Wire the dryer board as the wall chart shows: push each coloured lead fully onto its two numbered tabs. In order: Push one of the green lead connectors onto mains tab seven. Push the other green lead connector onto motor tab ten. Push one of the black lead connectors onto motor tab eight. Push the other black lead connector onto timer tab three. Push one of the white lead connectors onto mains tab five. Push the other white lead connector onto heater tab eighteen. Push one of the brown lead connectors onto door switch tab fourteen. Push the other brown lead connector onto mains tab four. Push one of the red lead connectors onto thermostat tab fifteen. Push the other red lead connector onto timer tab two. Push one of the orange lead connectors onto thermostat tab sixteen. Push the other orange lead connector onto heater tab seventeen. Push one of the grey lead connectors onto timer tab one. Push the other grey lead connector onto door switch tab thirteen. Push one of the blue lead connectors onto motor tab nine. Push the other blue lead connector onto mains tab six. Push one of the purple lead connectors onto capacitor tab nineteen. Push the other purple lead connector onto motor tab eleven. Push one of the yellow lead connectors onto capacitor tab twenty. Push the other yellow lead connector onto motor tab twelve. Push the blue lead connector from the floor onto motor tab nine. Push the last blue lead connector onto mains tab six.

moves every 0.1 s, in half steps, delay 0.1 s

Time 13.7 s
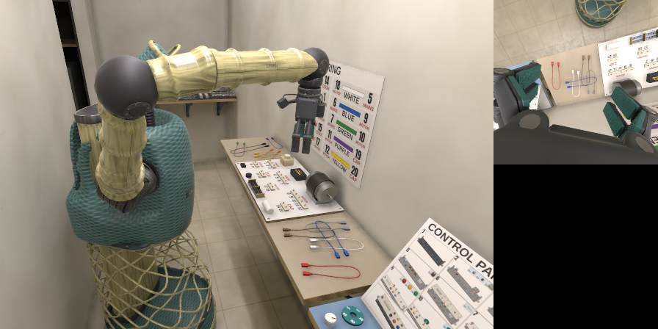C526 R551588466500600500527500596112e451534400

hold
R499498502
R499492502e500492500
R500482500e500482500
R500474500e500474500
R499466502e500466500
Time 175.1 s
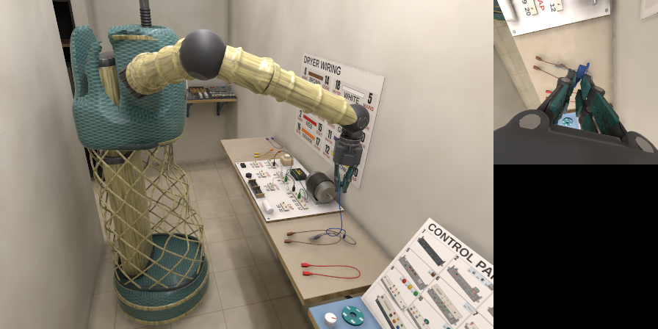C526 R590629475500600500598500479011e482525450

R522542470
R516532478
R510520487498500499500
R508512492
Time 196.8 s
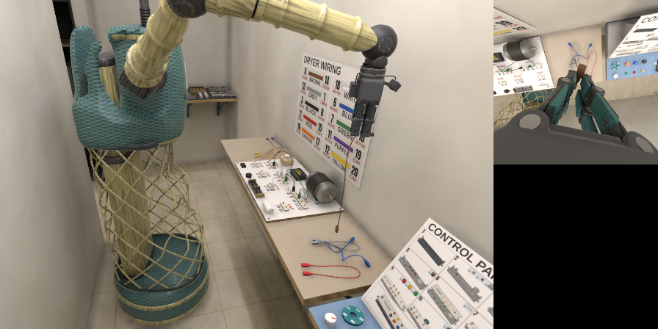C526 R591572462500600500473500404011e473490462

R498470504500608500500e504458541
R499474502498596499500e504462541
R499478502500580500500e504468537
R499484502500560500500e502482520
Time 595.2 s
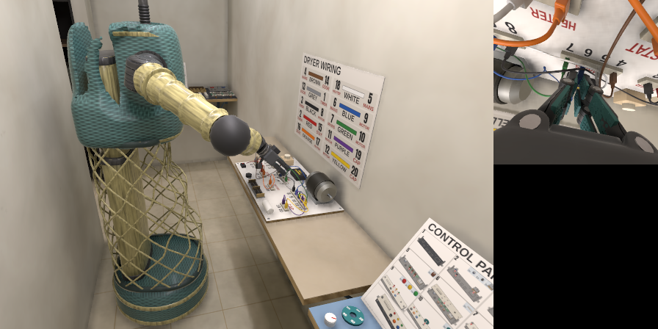C526 R556666577568571518474500597007e498579457

R510498507
R511500505e503504503
R511500505e503504503
R508500506e506502507
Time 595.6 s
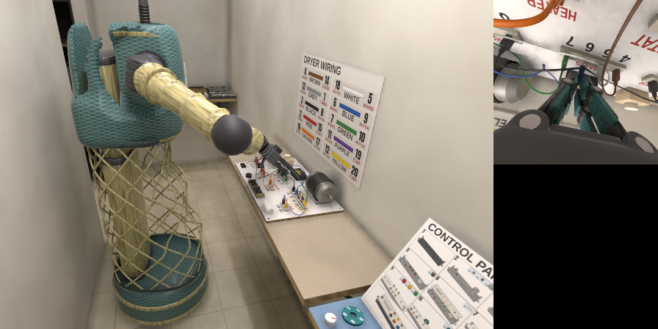C526 R559666578568571518474500597007e499579458

R508500506e506500507
R510500507e506502507
R510500507
R509502504
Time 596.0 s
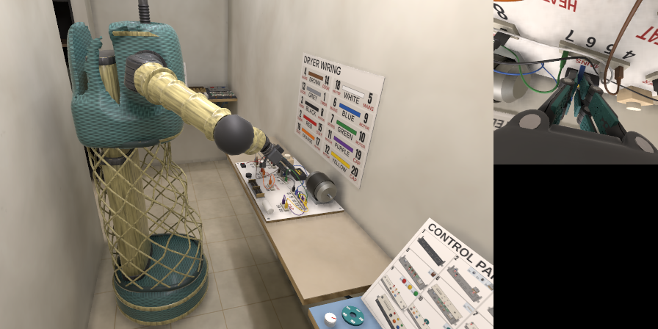C526 R561666579568571518474500597007e500579459

R509502504
R506506502
R502508501
R500508500
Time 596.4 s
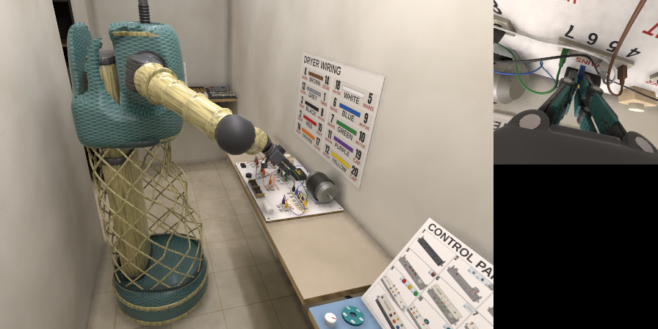C526 R563667579568571518474500597007e501579460

R499504502
hold
hold
R498500499
R494500498
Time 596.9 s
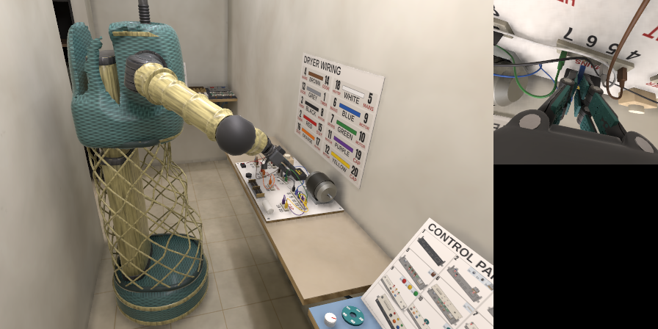C526 R563668580568571518474500597007e501580461

R494502499
R496506500
R496506500
R494502499
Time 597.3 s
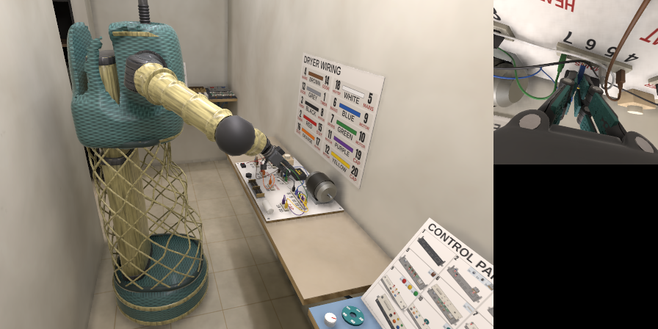C526 R562669579568571518474500597007e501580460

R490502498
R488500497
R488500497
R484498497
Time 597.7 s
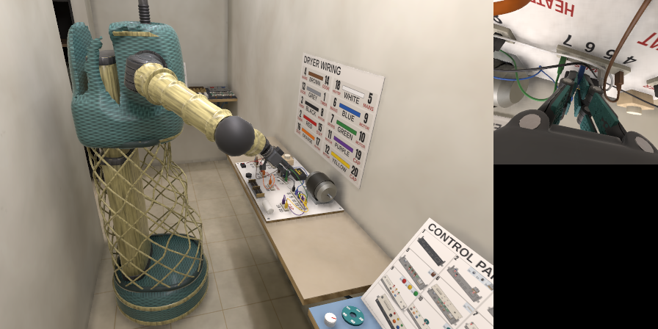C526 R561669579569570519474500597007e500580460

R482498497
R484500497
R487504499
R490504498
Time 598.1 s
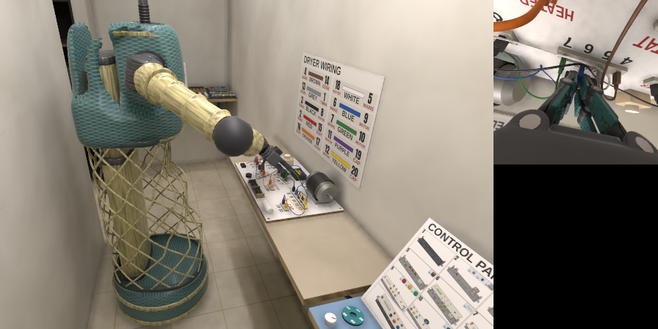C526 R559668579569570519474500596008e500580459

R490504498
hold
R494504499
hold
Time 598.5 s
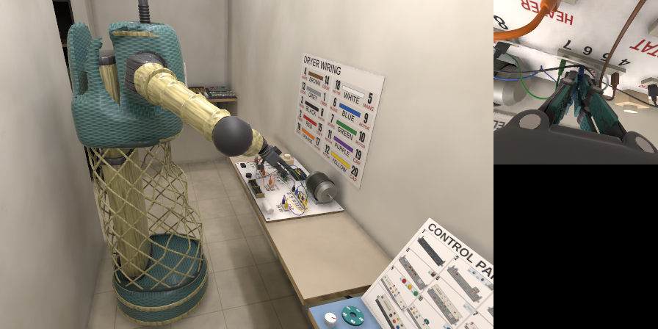C526 R558668578569570519474500596007e499580459

hold
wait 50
R496510500e497510501
R496514500
R497518501
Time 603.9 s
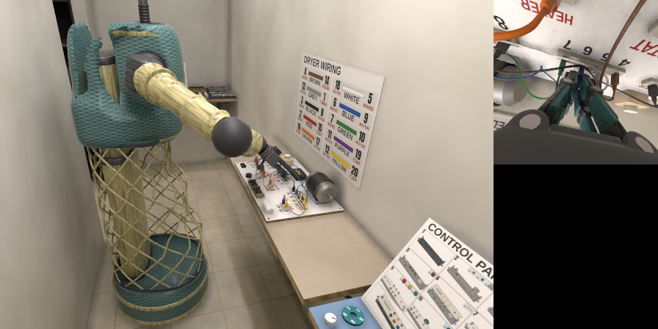C526 R558668578569570519474500597007e499581459

R497522501
R497524501
R497524501
R497526501
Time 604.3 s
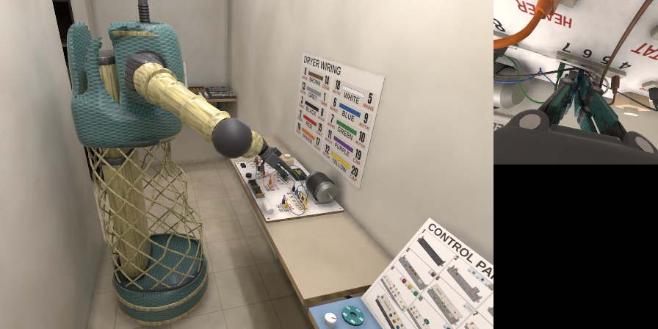C526 R559669578569570519474500596008e499581459

R499530502
R500534500
R502530501500500504500
R502498501499500502500
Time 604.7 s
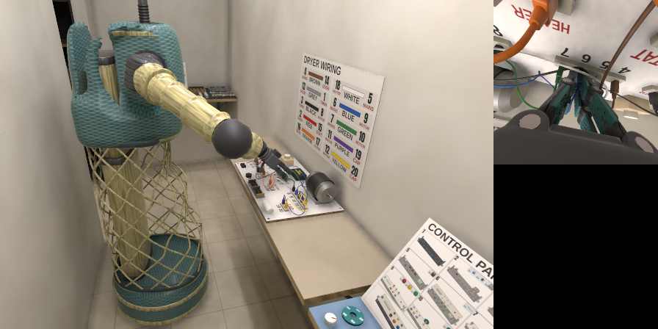C526 R558671578569570518474500597008e499582460

R499498502
R499498502500500500500
hold
hold
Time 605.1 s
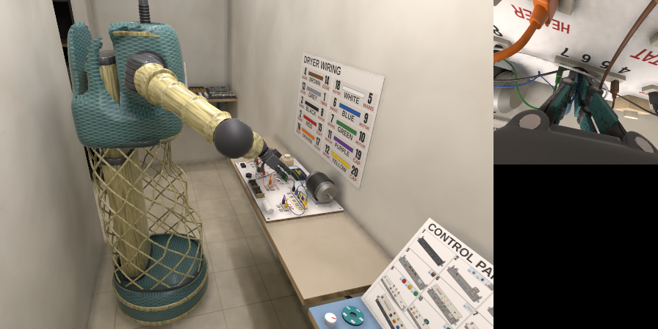C526 R558671578569570519474500597007e500582460

hold
R499498502499500502500
hold
hold
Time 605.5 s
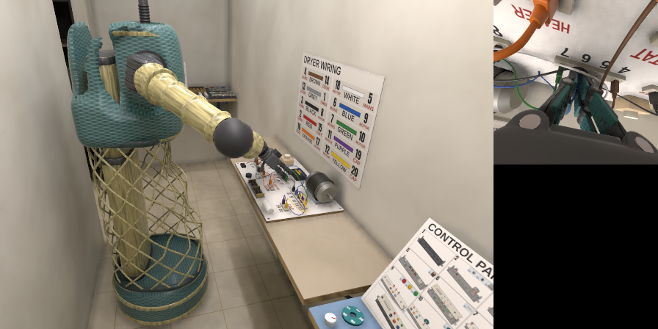C526 R559671578568571518474500597007e500581460

R497496501500500500511
hold
R497498501
hold
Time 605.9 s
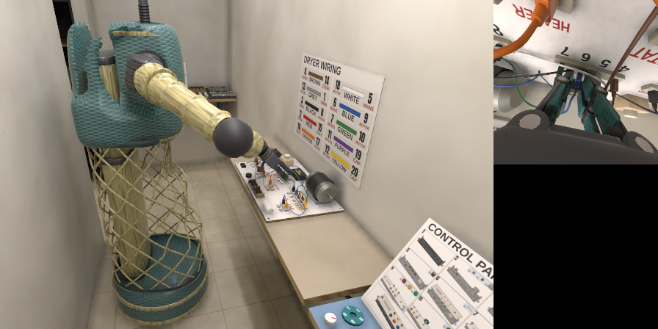C526 R558671578568571519474500597018e500581460

R500500500
R492490499
R480478496499500502506
R461458490499500508500e481480479
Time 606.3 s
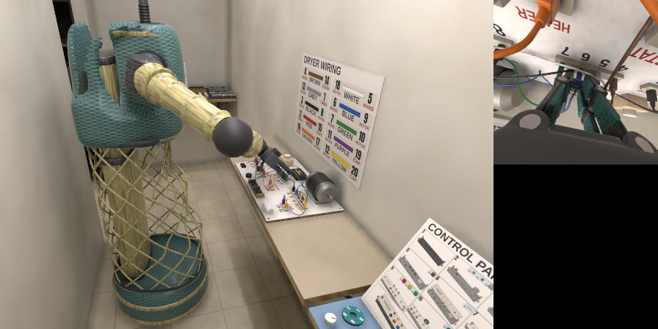C526 R557670578568571518474500597018e499581459

R449442487496500515508e482460475
R454440487492500529500e497436486
R465448491488500543500e514430504
R467442495486504548500e521428511
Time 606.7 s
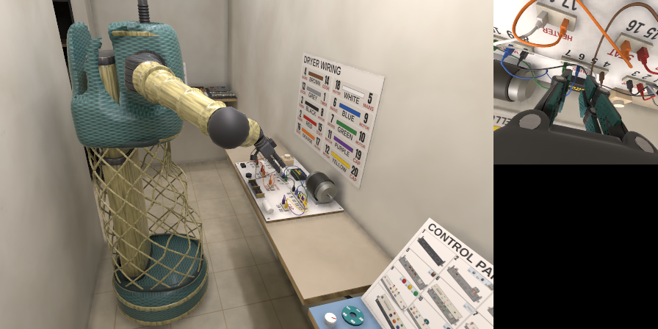C526 R548658575556581515474500597027e497572455

R462424492488514547500e518430510
R460416492493522532500
R470430494497528501500
R483454495501530477500
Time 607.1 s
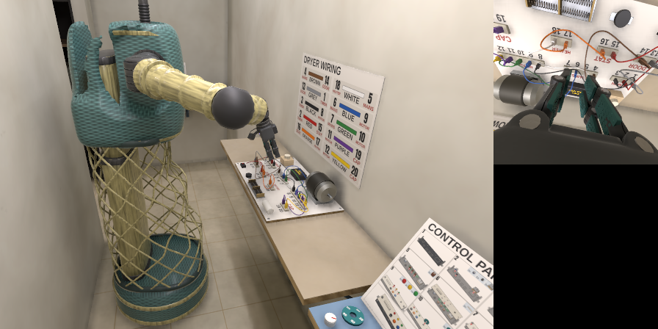C526 R540642573535594505485500599026e499558456

R490472498502522475500
R494484499500514485500
R497492501499506493500
R499498502
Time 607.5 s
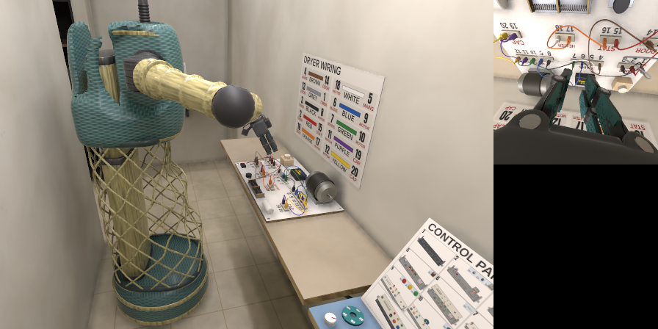C526 R538637573549587500500500600026e500557456

hold
hold
hold
hold
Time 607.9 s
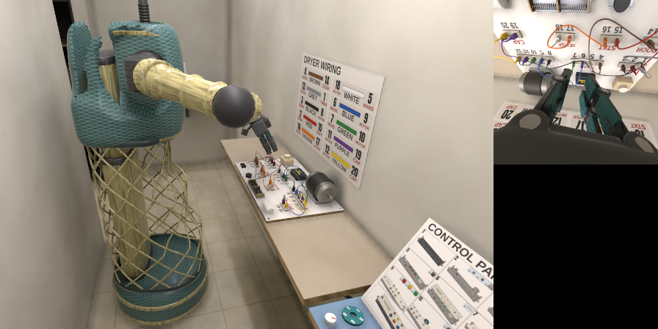C526 R538637573549587500500500600026e500557457

hold
hold
hold
hold
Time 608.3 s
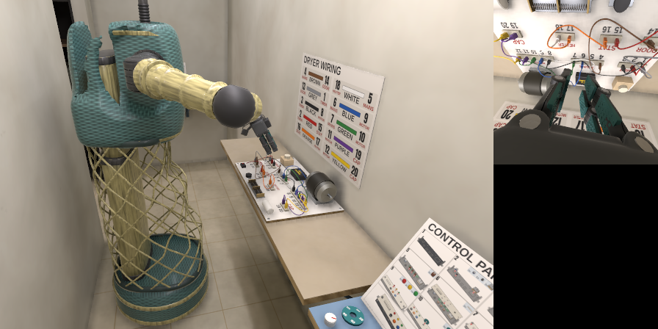C526 R538637573549587500500500600026e500557457

done
